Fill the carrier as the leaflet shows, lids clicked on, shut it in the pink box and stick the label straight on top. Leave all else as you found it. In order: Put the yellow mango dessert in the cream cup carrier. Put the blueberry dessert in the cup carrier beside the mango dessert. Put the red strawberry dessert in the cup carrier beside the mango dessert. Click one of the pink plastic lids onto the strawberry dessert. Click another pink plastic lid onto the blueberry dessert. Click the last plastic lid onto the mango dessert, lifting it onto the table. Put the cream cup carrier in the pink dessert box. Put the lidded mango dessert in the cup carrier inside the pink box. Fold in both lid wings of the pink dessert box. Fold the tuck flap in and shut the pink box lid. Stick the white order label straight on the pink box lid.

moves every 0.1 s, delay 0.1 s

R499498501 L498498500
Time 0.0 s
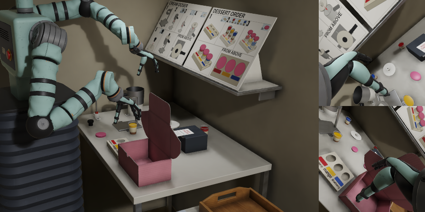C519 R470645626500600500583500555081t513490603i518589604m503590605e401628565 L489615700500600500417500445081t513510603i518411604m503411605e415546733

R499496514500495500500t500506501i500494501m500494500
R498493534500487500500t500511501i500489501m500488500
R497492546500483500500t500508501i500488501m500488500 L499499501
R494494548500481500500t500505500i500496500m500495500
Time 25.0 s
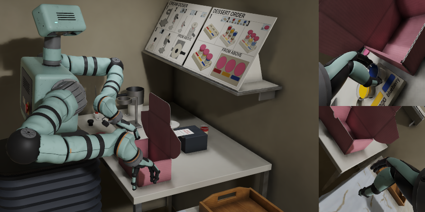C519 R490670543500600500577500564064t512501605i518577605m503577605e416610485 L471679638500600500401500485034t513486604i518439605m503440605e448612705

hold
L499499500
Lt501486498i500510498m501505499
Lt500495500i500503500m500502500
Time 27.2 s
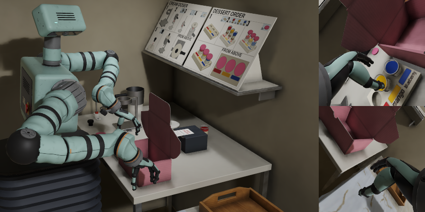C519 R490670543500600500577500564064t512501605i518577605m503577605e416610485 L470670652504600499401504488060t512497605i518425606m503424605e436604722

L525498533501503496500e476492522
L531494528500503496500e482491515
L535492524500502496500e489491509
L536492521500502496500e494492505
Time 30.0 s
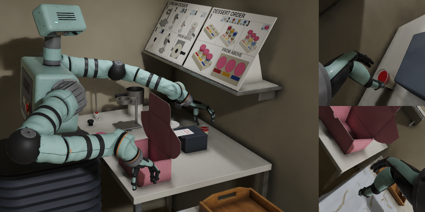C519 R490670543500600500577500564064t512501605i518577605m503577605e416610485 L556674688527596499404527506054t513494605i518427606m503429605e452615697

L498515500t500496500i500504500m500505500
L498513500t500496500i500504500m500505500
L498508500t500496500i500504500m500505500
Lt500496500i500505500m500505500
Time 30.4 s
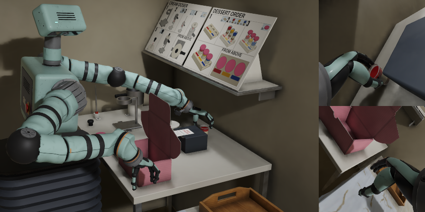C519 R490670543500600500577500564064t512501605i518577605m503577605e416610485 L556680688527596498404527506044t513490605i518432606m503435605e452621693

Lt500496500i500505500m500505500
Lt500496500i500506500m500503500
Lt500501500i500506500m500500499
Lt500499500i500502500m500501500
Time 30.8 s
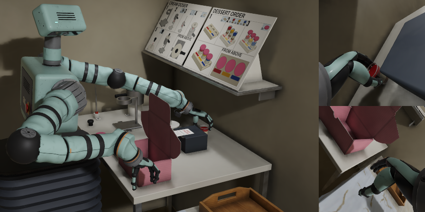C519 R490670543500600500577500564064t512501605i518577605m503577605e416610485 L556681688527596499404527506038t513488605i518437606m503438606e452621692

Lt500492499i500504499m500503499
L498496500t501484498i500507498m500506499
L498483500t501485498
L496470501t501486498i499508499m501506499
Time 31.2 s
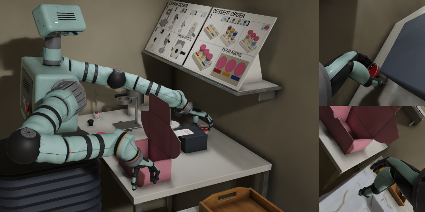C519 R490670543500600500577500564064t512501605i518577605m503577605e416610485 L556680688527596499404527506036t513487605i518439605m503439605e452618694

L485470508500497500500t501484497i499510498
L472476515499495500500t501482496m501507498
L462482519499494501500t501481496i499512497
L456484522499492501500
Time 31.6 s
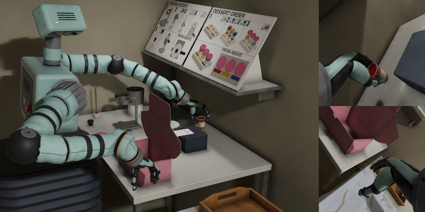C519 R490670543500600500577500564064t512501605i518577605m503577605e416610485 L548668692528596500404528501035t513487605i518439605m504439605e446603711

L454485525499491500500m500507498
L453485525500492500500
L464488519500494501500
L483493509
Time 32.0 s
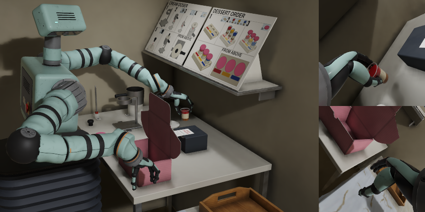C519 R490670543500600500577500564064t512501605i518577605m503577605e416610485 L529662703528596503405528489035t513487605i517439605m503439605e430599728

hold
hold
hold
R498495500500500499500e501495499 L498495500e497507502
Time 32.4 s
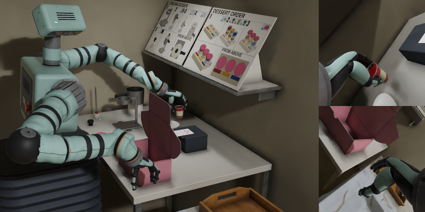C519 R491670543500600500577500564064t512501605i518577605m503577605e416610485 L527662704527596503405527487035t513487605i517439605m503439605e429599728

R498488500e503483497 L498487500500500499500e491516503
R498481501e507473495 L498479501e489516501
R498477500e507469495 L498476501e490513497
R498477500e507471496 L498479500e492513494
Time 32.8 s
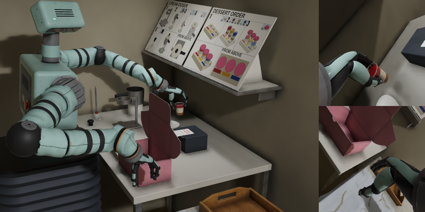C519 R490664543500600500577500564064t512501605i518577605m503577605e417599483 L527655704528596504405528487035t513487605i517439605m503439605e425604729

R499482500e507476496 L499484501e493513491
R500490500e507484497 L500492501e495518491
Re505492499 L499499500e497518494
L499501500500500500500e499511498
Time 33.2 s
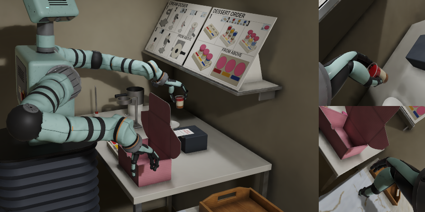C519 R490658543500600500577500564064t512501605i518577605m503577605e420591482 L527650704527596503405527487035t513487605i517439605m503439605e423611725

hold
hold
R498498500500500500500
B496497500
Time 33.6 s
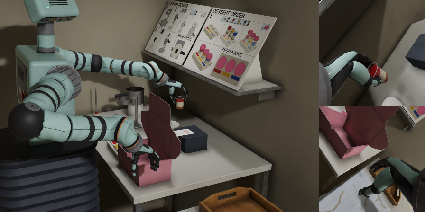C519 R491658543500600500577500564064t512501605i518577605m503577605e420591482 L527650704527596503405527488035t513487605i517439605m503439605e423611726

B486490499
B474482498
B465476497
R495499493 B461473497
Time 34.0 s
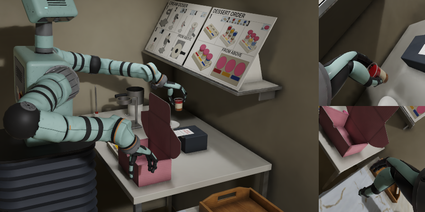C519 R486658535500600499577501564064t512501605i518577605m503577605e412591471 L523651696527596503405527488035t513487605i517439605m503439605e417611715

B463474498
B470480498
B483489499
L503504509
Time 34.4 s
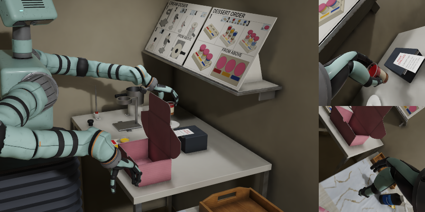C519 R475658515501600501577499563064t512501605i518577605m503577605e405591457 L513648676528596504405528489035t513487605i517439605m503439605e410611701

hold
hold
hold
hold
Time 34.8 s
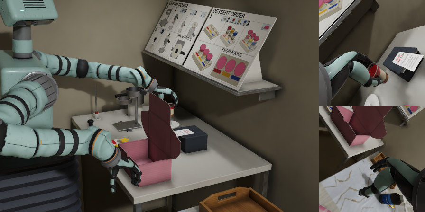C519 R477658519500600499577500564064t512501605i518577605m503577605e405591458 L515651679527596503404527488035t513487605i517439605m503439605e411611701

hold
hold
hold
hold
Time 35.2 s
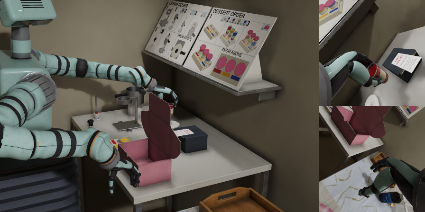C519 R476658517500600500577500564064t512501605i518577605m503577605e405591457 L514650677527596503405528489035t513487605i517439605m503439605e411611701

hold
L477503494500503500500
L456507488500505500500
L449509488500506500500
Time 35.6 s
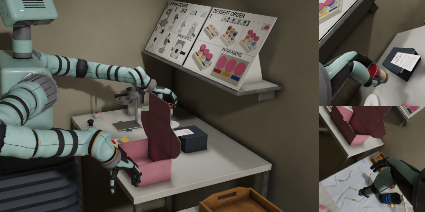C519 R476658517500600500577500564064t512501605i518577605m503577605e405591458 L508651676527596502404527491035t513487605i517439605m503439605e403613705

L449510488500506500500
L449511488500506500500
L450511488499506501500
L450511487499506501500e465500511
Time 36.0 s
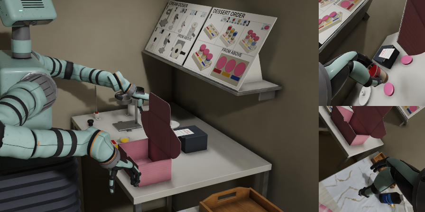C519 R476658517500600500577500564064t512501605i518577605m503577605e405591457 L486656670528596501404528500035t513487605i517439605m503439605e387617711

L450511487500506501500
L451513488500506501500t500481496i500511498
L456515489500506500500
L471523493
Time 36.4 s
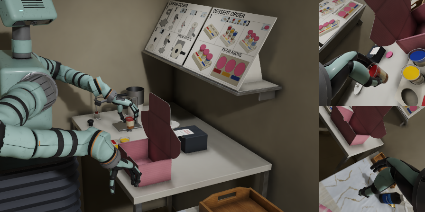C519 R476658517500600500577500564064t512501605i518577605m503577605e405591457 L465662665528596498404528508035t513486605i518439605m503439605e371618714

L486530497
L495520499499501501500
hold
L500499500
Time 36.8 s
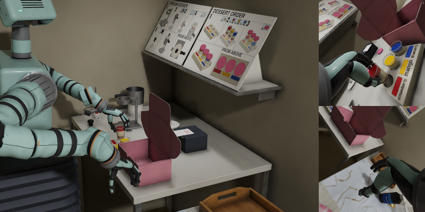C519 R476658517500600500577500564064t512501605i518577605m503577605e405591457 L459672663528596497405528511035t512486604i518439606m503439605e367623712

hold
L499499500
L499504499
L499509499
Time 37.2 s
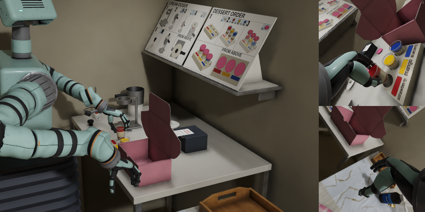C519 R476658517500600500577500564064t512501605i518577605m503577605e405591457 L459673663527596497404528511035t512486604i518439606m503439605e368624712

L499510500
L499510500
L499511500
L499511500
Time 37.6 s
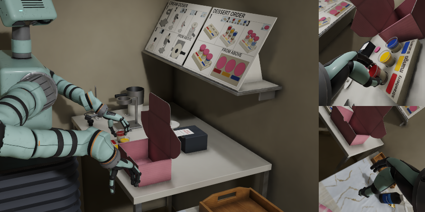C519 R476658517500600500577500564064t512501605i518577605m503577605e405591457 L459678663527596497404528511035t512486604i518439606m503439605e367627710

L499506500
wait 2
Lt501490499i500506499m500504499
Lt501500500i500501500m500501500
Lt500501500i500499500m500499500
